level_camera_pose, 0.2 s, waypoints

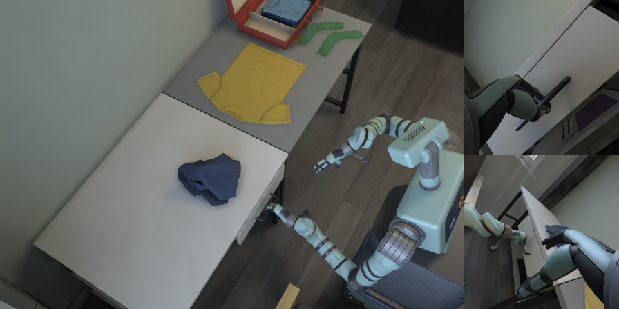R 288 1738 961, -25 96 -8, -92 -26 -30, 81, tips 13 -10 103, 18 89 104, 3 90 105. L 44 1927 879, -66 63 41, 54 78 -33, 0, tips 12 -35 103, 17 -39 104, 3 -36 102. Base. Camera 1955, -5 86 51, 100 6 0
R572934490475596492408474470081t500500500i500500500m500500500 L511982470434563541554578467000t500500500i500500500m500500500 B500500500

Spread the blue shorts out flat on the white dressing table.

R572934490475596491408473470081 L510981471434563541554578467000t505472485i498516491m501504498
